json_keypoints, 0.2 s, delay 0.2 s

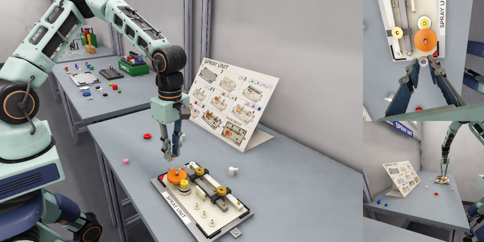R 394 -206 108, 0 1 -100, -98 -18 0, 22. Base. Camera 102 -713 525, 48 74 -47, 84 -55 -1
{"arm": {"points": [394.6, -207.1, 228.1, 414.9, -202.3, 108.1, 373.1, -210.1, 108.2]}, "base": [0.0, 0.0, 0.000]}

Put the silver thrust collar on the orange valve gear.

{"arm": {"points": [388.0, -246.7, 216.4, 396.9, -244.1, 96.4, 377.2, -249.4, 96.5]}}
